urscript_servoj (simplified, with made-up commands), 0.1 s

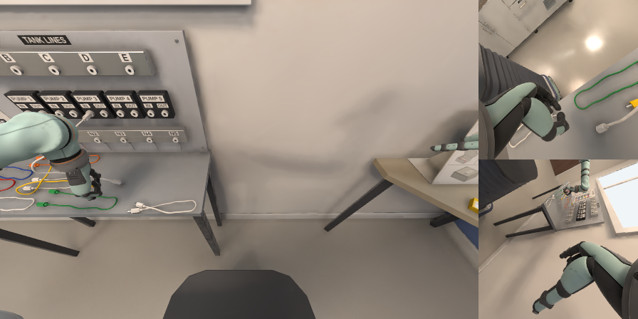R joints -19 81 59 112 149 -101 -35, 343 -442 1155, 45 -12 -88, 26 97 0, 60, tips 13 -11 103, 13 89 104, 5 36 63. L joints 44 95 -42 116 131 -107 -100, 382 414 970, 48 14 -87, 86 15 50, 0, tips 15 -30 90, 15 -48 91, 5 -36 62. Torso joints 257. Base. Head 0 43. Camera 131 0 1380, 65 0 -76, 0 -100 0
right: servoj([-0.3331, 1.4142, 1.0227, 1.9503, 2.6017, -1.7570, -0.6159])
right: rq_move(64)
right: set_thumb([0.013, -0.011, 0.103])
right: set_index([0.013, 0.089, 0.104])
right: set_middle([0.005, 0.036, 0.063])
left: servoj([0.7680, 1.6634, -0.7318, 2.0306, 2.2929, -1.8683, -1.7440])
left: rq_move(255)
left: set_thumb([0.015, -0.030, 0.090])
left: set_index([0.015, -0.048, 0.091])
left: set_middle([0.005, -0.036, 0.062])
set_torso([0.257])
set_base([0.000, 0.000, 0.0000])
set_head([0.0002, 0.7494])

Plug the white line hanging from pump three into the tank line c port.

right: servoj([-0.3330, 1.4143, 1.0218, 1.9499, 2.6016, -1.7566, -0.6164])
right: rq_move(63)
right: set_thumb([0.013, -0.010, 0.103])
right: set_index([0.014, 0.089, 0.104])
left: servoj([0.8424, 1.4626, -0.8314, 1.9393, 2.2390, -2.0746, -1.7536])
left: set_thumb([0.015, -0.031, 0.090])
left: set_index([0.015, -0.049, 0.091])
left: set_middle([0.005, -0.037, 0.062])
set_base([0.000, 0.000, -0.0001])
